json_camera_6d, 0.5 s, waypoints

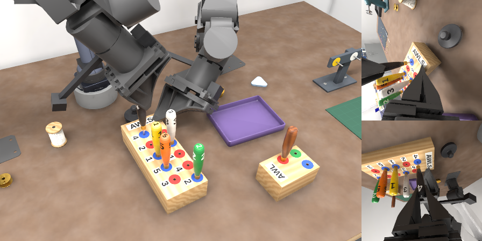R -68 -33 587, 49 39 78, -50 -61 62, 17. L -48 -10 666, -49 87 7, 39 15 91, 0. Camera 504, 0 -73 -69
{"right": {"position": [-0.068, -0.033, 0.587], "rotation": [-0.715, 0.692, 0.102, -0.498, -0.606, 0.620], "gripper": 0.017}, "left": {"position": [-0.048, -0.010, 0.666], "rotation": [-0.775, -0.475, 0.416, 0.393, 0.152, 0.907], "gripper": 0.000}}

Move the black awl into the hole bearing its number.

{"right": {"position": [-0.068, -0.021, 0.598], "rotation": [-0.713, 0.694, 0.101, -0.500, -0.604, 0.620], "gripper": 0.032}, "left": {"position": [-0.048, -0.010, 0.666], "rotation": [-0.776, -0.474, 0.416, 0.393, 0.153, 0.907], "gripper": 0.000}}
